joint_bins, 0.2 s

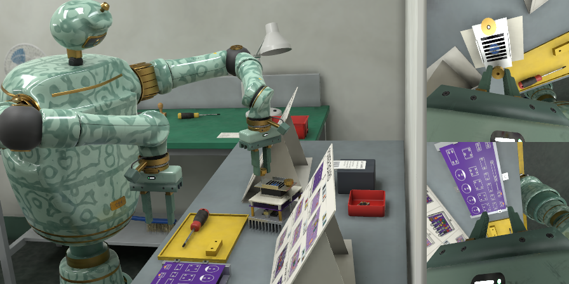R joints 112 36 -110 115 -110 90 -60, 421 -141 174, -1 -1 -100, -95 -32 1, 42. L joints 106 60 -108 113 119 -95 59, 436 289 150, -1 0 -100, -38 -93 0, 24. Torso joints 335. Base. Camera 1336 -1172 754, -56 78 -29, 82 56 -8

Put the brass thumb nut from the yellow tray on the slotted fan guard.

128 128 128 128 128 128 128 98 127 128 128 128 127 129 128 0 128 128 128 128
